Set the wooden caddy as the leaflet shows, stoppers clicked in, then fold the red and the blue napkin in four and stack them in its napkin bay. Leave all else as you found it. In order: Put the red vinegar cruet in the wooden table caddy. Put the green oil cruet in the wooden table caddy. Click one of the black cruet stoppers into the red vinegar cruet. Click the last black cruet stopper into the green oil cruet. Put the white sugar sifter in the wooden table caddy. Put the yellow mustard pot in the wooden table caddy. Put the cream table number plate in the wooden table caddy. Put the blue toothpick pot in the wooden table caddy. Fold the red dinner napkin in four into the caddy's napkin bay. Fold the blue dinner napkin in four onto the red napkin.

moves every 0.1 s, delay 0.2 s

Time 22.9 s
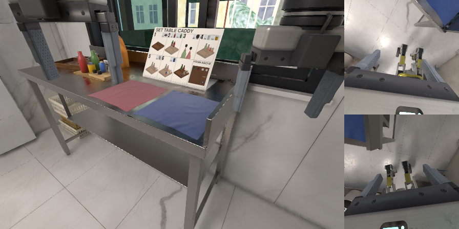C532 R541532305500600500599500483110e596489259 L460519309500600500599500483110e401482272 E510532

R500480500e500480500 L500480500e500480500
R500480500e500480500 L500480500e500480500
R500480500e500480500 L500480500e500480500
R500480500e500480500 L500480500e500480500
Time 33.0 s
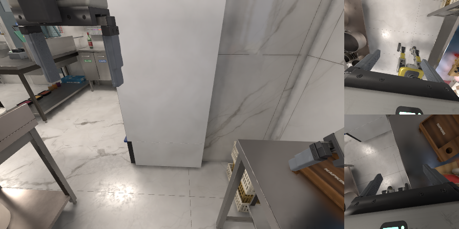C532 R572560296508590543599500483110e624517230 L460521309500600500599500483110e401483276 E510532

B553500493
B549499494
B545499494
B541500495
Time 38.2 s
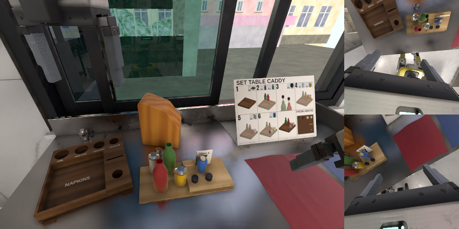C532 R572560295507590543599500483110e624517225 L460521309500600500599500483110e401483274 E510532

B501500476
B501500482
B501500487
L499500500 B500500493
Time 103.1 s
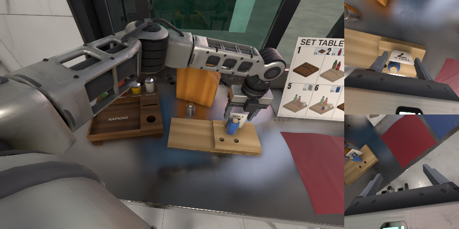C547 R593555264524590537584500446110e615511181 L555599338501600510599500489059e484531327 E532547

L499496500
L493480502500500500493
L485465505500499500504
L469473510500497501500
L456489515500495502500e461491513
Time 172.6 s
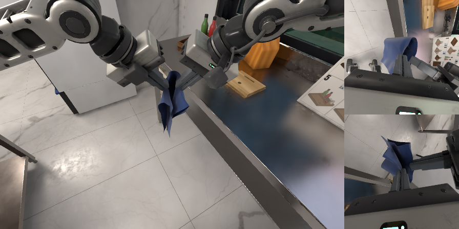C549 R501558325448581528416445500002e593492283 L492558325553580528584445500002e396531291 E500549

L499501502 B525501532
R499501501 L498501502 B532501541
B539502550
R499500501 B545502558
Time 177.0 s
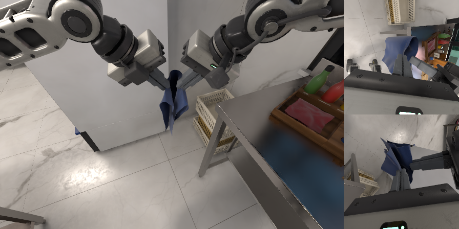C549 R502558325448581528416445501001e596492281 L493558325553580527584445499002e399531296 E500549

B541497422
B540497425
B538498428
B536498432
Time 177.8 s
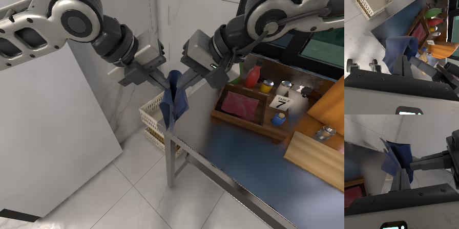C549 R502558325448581528416445501002e595492281 L493558325553580527584445499002e398531294 E500549

L499500499 B522499459
R499500500 B519499465
B515500472
B511500478
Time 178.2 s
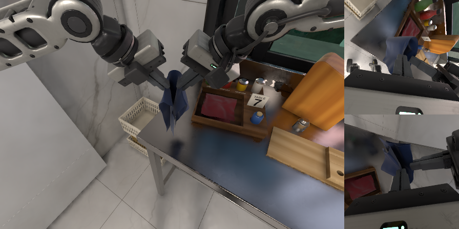C549 R502558325448581528416445501002e594492282 L493558325553580527584445499002e397531292 E500549

B508500485
L499499499 B504500492
R499500500500499500500 L499500500
hold
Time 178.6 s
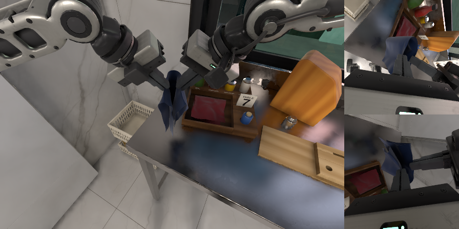C549 R501558325448581528416445501002e593492282 L493558325553580527584445499002e396531291 E500549

hold
hold
hold
hold
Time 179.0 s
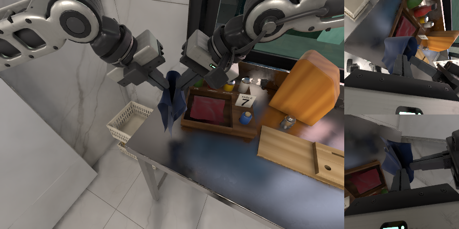C549 R501558325448581528416445500002e593493282 L493558325553580527584445499002e396531290 E500549

hold
hold
hold
hold
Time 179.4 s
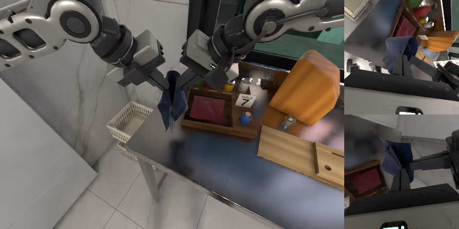C549 R501558325447581528416445500002e593493282 L492558325553580527584445499002e396531290 E500549

hold
hold
hold
hold
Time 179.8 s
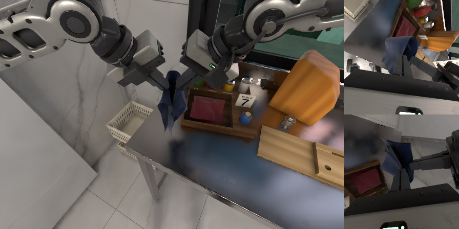C549 R501558325447581528416445500002e593493282 L493558325553580527584445499002e396531290 E500549

hold
hold
hold
R513500506500502500500 L513500507500502500500
R527500512500505500500 L526500514500504500500
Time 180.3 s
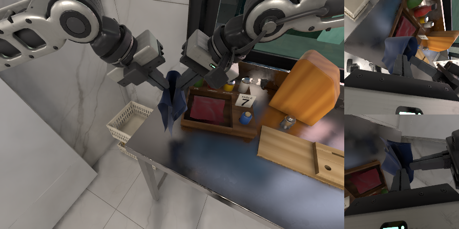C549 R501558325447581528416445500002e593493282 L493558325553580527584445499002e396531290 E500549

R534501516500506501500 L534500517500505500500
R533501516500506500500 L533500517500505500500
R532501515500506499500 L532500517500506500500
R532500515500505500500 L532500517501506500500
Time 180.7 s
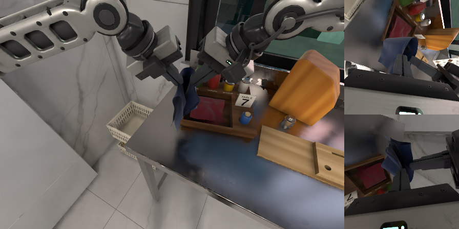C549 R514558331449580532417445507002e602497277 L505558331554581523584445494002e408532298 E500549

R532500515500505500500 L533501517501505500500
R532501515500506500500 L533501516500505500500
R532501515500506500500e511506489 L532501516500505500500
R532501515500505500500e510506489 L532501516501505499500
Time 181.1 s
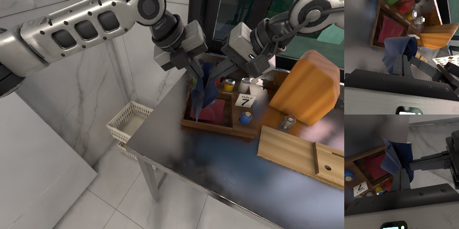C549 R528558337452580536418445513002e609501272 L519559339556581518583446487002e423532303 E500549

R532501514500505499500e509507490 L532501516501505499500
R533502514500506499500e509509491 L532501516500505500500
R533502515500506500500e508506491 L533501516500505500500
R532504513500505500500 L532503515501505500500
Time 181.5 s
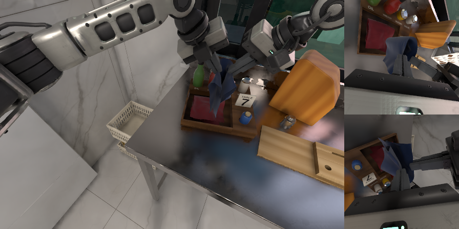C549 R542559343456581539419445520002e613505267 L534559346558581514581445480002e440531305 E500549

R525512509500504500500 L526512510501504500500
R518522504e507518497 L518522505
R510530501 L510530502
R505535499 L504534501
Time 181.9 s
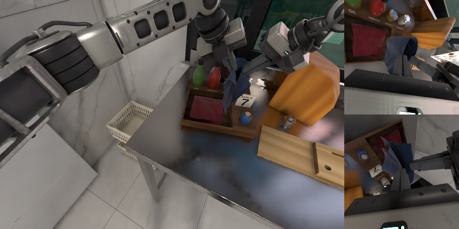C549 R553564348458580542420445524001e616510265 L545564350558581511580446475002e454532304 E500549

R501535500 L501536500500500499500e498517498
R498533501 L498535500
R492529502500501498500e494510513 L492531502499500499500
R487527503499501497500e491509517 L487529504499500498500
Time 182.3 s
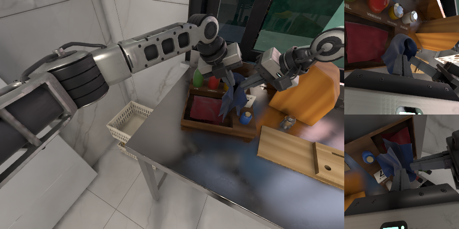C549 R554579348458580542420445524001e616515267 L546579350559580511580445475002e454539303 E500549

R483523505499500497500 L483526505499500496500
R481521506499500497500 L481524505499500496500
R480520506499500496500 L480523506499500496500
R480519506499500496500 L480522507499500497500
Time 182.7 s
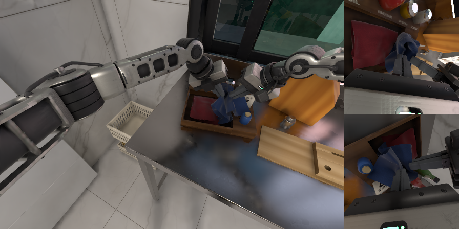C549 R547590350461583541418449525001e611517275 L539591352562578510577441476002e448548302 E500549

R480517506499500497500 L480520507499500497500
R480516506499500497500 L480518506499500497500
R480514506499500496500e482509518 L479517506499500497500
R479512507499500496500 L479515506499500497500
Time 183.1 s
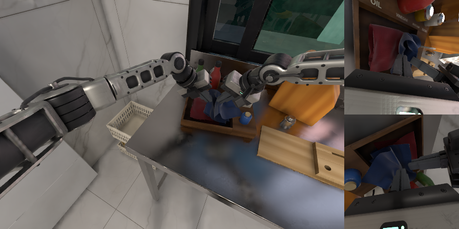C549 R539598352466585539415454526001e603518285 L530600355566575509574437477002e442554300 E500549

R479511507499501497500 L478514507499500497500
R479509506500501498500 L478512507
R487505504500500498500 L486508504500500499500
L496502501
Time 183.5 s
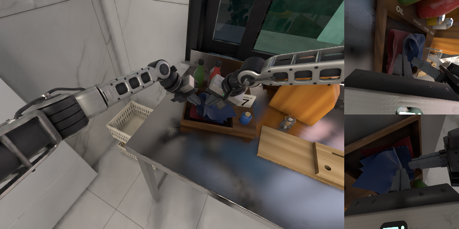C549 R529603355470587538413458527001e594521292 L521606358569572508572434478002e438558298 E500549

R500500500
hold
hold
hold
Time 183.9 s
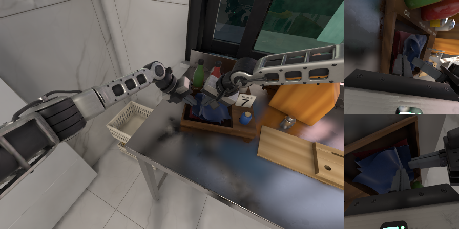C549 R528603355471588538413459527001e593522293 L520607358569572508572434478002e437559298 E500549

L500500500500500500512
hold
hold
hold
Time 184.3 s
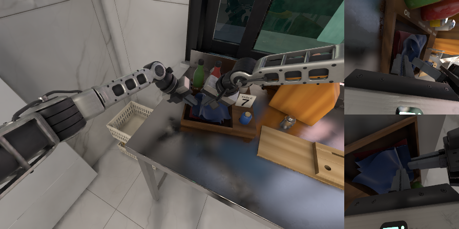C549 R528603355471588538413459527001e593522293 L520607358569572508572434478014e437559298 E500549

L499499500
L496492499
R499500500500500502500 L490483498
R492503502499499507500 L480473500e476487503
R485505505499498511500 L470466503e471483503
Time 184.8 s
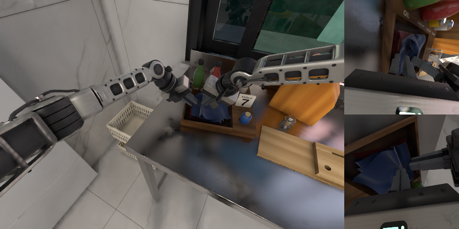C549 R528603355470587538413458527001e593522292 L518603358569572508572434478014e434558298 E500549

R486505505498498504500 L466462507e472482502
R491504503497499493500 L467460508
R493504502496500486500 L472457505
R495504502495500484500 L477458501500502500516
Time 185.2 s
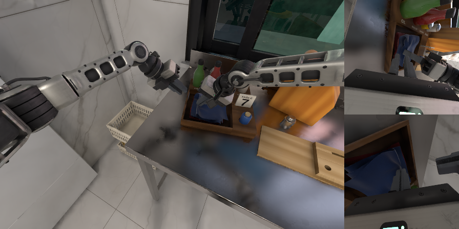C549 R523605357466587534414456526001e590525295 L504587360569572508572434478014e422550299 E500549

R495504502495500484500 L485471496501506504500
R495504502495500484500 L490485492503511509523
R495503502495500483500 L492491489504513511500
R495502501495500484516 L491491487504514512517
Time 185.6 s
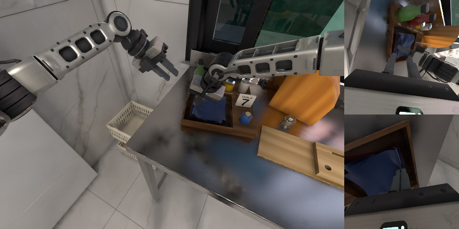C549 R521607358487595528406479529001e576522301 L497574359565576504573439470046e418543300 E500549

R498501500497500490500 L489491485504514512500
R502501499 L490490485504514511516
R505500499 L490489486504514511500
R504497498 L489489486505514512516e498482501
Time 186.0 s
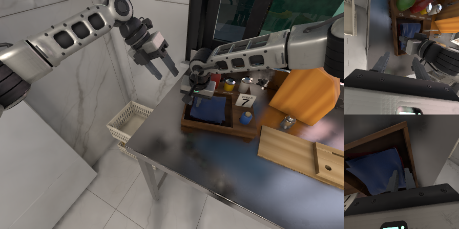C549 R520607358502597523405495529017e567522303 L493570354553585498575452454076e418538301 E500549

R502482497 L489490486505514512500
R500465495e507477496 L489490486504513512516
R499456494e508472494 L489490486504513511500
R500455494500500500509e509472492 L489491487504513510500
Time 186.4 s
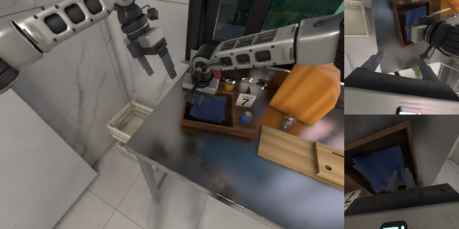C549 R521600357502597523404495529017e570516302 L488565347534594495569471434110e417529302 E500549

R503458491499497501500 L493494493502508507500
R506464486499494502521 L498498498
R508473482498489503500
R509479479498484504521
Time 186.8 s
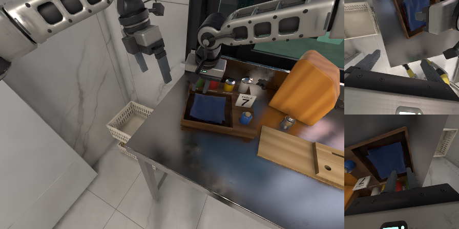C549 R522582353500597523403494525047e577506298 L485563343524597495563481425110e417526302 E500549

R510480476497482505500
R512480474497483505521
R512480473497483504500
R511479473498482504520
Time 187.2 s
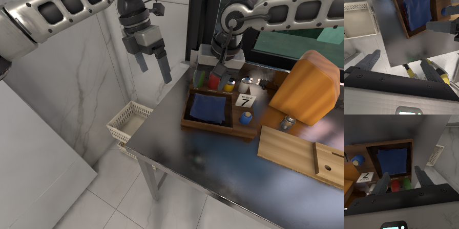C549 R526572342488598518401488501089e590504291 L485563343524597495563480425110e417526302 E500549

R511480473497483505500
R511482475497484504500
R507489485498490502500
R502496495
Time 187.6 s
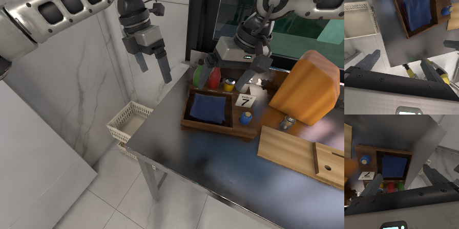C549 R531564331478597510405481476109e601504282 L485563343524597495563480425110e417526302 E500549

hold
R500501500
hold
hold
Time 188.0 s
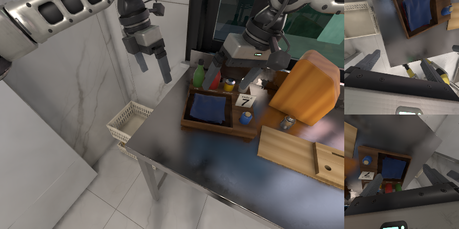C549 R532563329477597509406480474109e602504281 L485563343524597495563480425110e417526302 E500549

hold
hold
hold
hold
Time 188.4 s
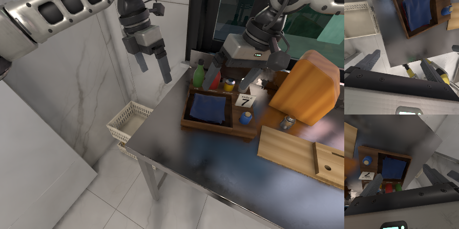C549 R532563329477597509406480474109e602504281 L485563343524597495563480425110e417526302 E500549

hold
hold
hold
hold
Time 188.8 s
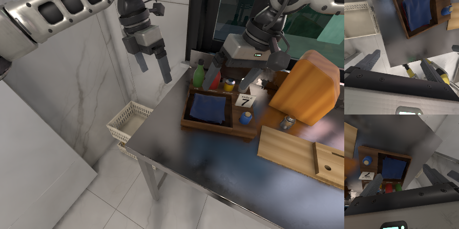C549 R532563329477597509406480474109e602504281 L485563343524597495563480425110e417526302 E500549

done
